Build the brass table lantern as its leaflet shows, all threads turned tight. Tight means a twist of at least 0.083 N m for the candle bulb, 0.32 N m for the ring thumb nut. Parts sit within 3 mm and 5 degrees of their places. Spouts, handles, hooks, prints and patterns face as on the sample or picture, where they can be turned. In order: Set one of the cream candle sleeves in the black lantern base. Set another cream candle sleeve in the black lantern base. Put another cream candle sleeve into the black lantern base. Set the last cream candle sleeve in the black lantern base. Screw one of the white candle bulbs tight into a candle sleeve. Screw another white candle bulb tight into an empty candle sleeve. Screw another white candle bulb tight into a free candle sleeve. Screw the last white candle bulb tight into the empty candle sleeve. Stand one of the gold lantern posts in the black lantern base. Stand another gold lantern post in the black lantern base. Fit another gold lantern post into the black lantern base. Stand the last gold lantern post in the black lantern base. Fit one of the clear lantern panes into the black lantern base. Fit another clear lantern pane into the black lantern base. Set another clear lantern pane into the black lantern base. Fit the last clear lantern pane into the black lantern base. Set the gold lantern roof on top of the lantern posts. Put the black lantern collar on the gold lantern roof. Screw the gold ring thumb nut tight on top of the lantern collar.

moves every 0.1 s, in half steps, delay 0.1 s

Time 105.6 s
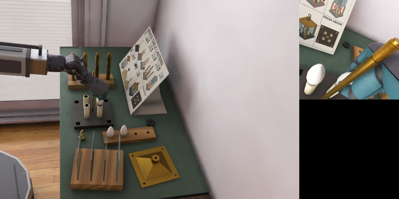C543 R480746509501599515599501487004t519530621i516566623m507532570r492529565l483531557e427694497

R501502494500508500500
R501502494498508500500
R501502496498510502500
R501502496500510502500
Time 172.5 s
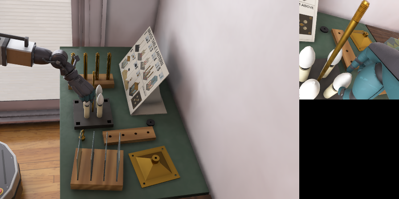C543 R465746504508599513587500450016t515523622i515571623m506536587r491532578l481532570e411694507

R497500504
Rt500501500
Rt499500500
hold
Rt499502500i500503501
R502502500t499505500i500499501
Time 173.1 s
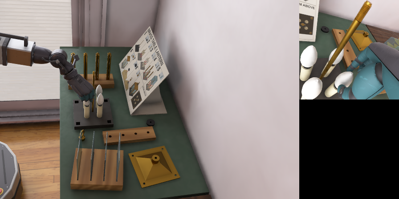C543 R465746505508599513587500450014t516525622i515571623m506536587r491532578l481532570e410694508

Ri500496500
Rt500500499i501492500
Rt500499499i501493499
Ri500497500
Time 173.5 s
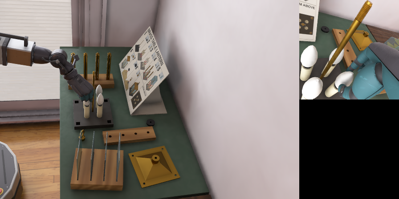C543 R465746505508599513587500450011t515525622i516567623m506536586r491532578l481532570e410694508

Rt500508498i500495499r500499499l501500500
Rt501514497i501490498m500499496r500499496l501500497
R500500500502502500500t502518495i502485497m500498496l502499496
R500500500502506500500m500498496r500499496
R502500500500512500500m500498496r500499496l502500496
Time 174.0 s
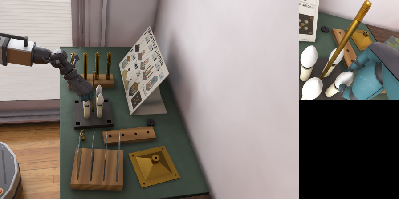C543 R465746505508599513586500448007t515528622i515565623m506534583r491531575l483531567e410694508

R502500500500518500500m500499496r500499496l502500496
R500500500500522500500t502515496m501499496r500499496l501499496
R500500500500524502500m501499496r500499496l501499496
R502500502500524502500t503516495m500499496r500499496l500499496
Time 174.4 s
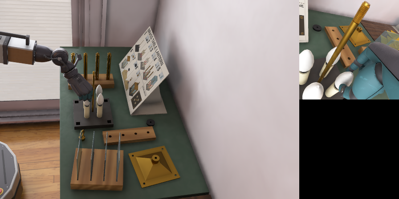C543 R465746505510599512576500435007t514527622i516565623m507533578r492529571l483530561e411694512

R500500502498524500500t502512497i501491498m500499496r500499496
R500500500498526500500t503508498i500495499m500499496r500499496l500501498
R500502502500526500500m500500497l500501500
R502502502500524500500t504508498r500501498
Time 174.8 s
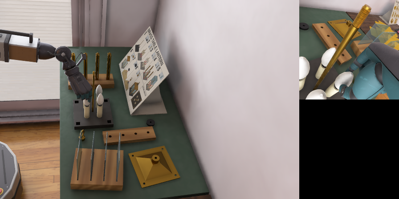C543 R465746505512599509563499422007t513527622i515566623m507532573r492528567l483531558e414694517

R502502500500524502500m500501500l501500502
R500502500500524502500t504509498i501493499r500501498
R500502502500524500500t504511497i501491498m500500499r500500497l501500500
R502502502500524500500t504512497i501490498m500500498
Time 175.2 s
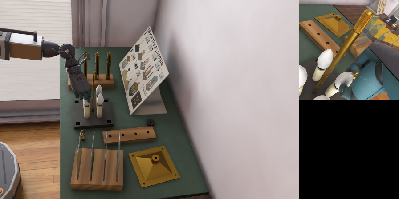C543 R464746505513599507547499412007t514528622i515566623m507533573r492529566l483531558e417694521

R502502500500524502500t504513496i501487497r500500497l500500499
R502500500500524502500t505514496i502486497m500500498r500500497
R502500500500526500500t505515496i502485497
R502502500500524500500
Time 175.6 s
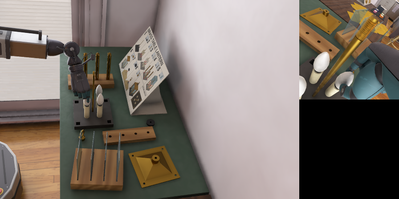C543 R465746505514599504530500405006t513528622i516565623m507533570r492529564l483531557e421694524

R502502500500518502500
R502502502500512502500t506515495
R502502502500508500500
R502502500500508500500
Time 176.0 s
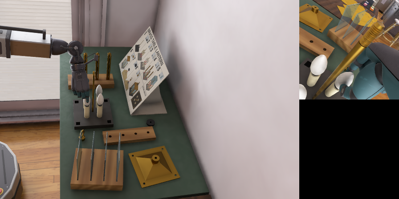C543 R465746505514599502520499402006t513528622i516565623m507533570r492529564l483531557e424695526

R502502500500508500500
R502502502500508500500
R500502502500510500500t508516495
R500502500500510500500
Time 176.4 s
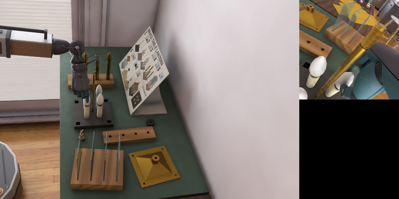C543 R465746505515599501514499401006t512528621i516565623m507533570r492529564l483531557e425695527

R502500500500500500500
hold
hold
hold
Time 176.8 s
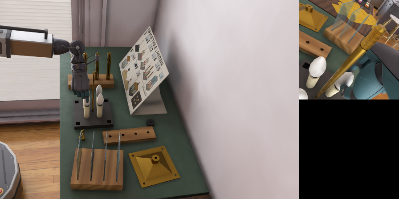C543 R465746505515599501514499401006t512528621i516565623m507533570r492529564l483531557e425695527

Rt510516495i501487497
Rt509515496i501488497
Rt504507498i500494499r500500499
R500502500t496499500i500499500r500500501
Ri501500500r499500500
Rt496498500r500500499
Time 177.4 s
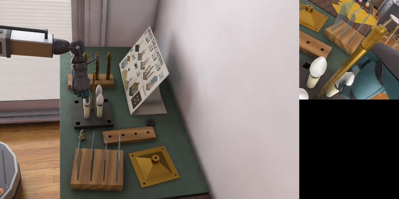C543 R465746505515599501514499401007t515527622i516566623m507533570r492529565l483531557e425695527

R500490500i500501500r500500499
R500470500t499498500
R500456502t500496500i499505500m500500502r500500501l500500501
R499454506t501497500m500500506r499501506l500500506
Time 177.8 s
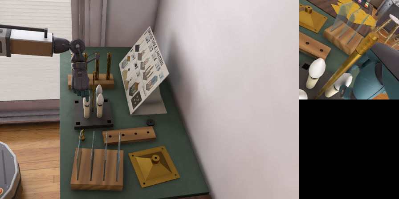C543 R464742505515599501514499401010t512525622i516567623m507533570r492529565l483531557e425690527

R491452523500498502500t502499500m500500509l500499507
R481450548499496506500m499502508l500501508
R477448575499494508500m499501505r500501503
R475452597499494508500t501500500m500501503r500501503l500501503
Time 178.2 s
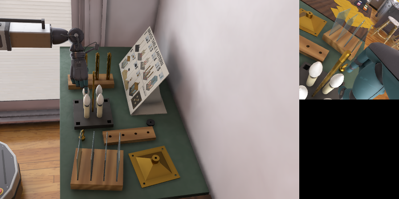C543 R461731513512599501516499401015t514523622i515572623m507534579r491530572l482530564e422680535

R479456612499496510500m500501503r500501503l500501502
R486462617499498510500m500501503r500501503l500501502
R490470620499498510500m500501503r500501503l500501502
R490476622500498510500m500501503l500501504
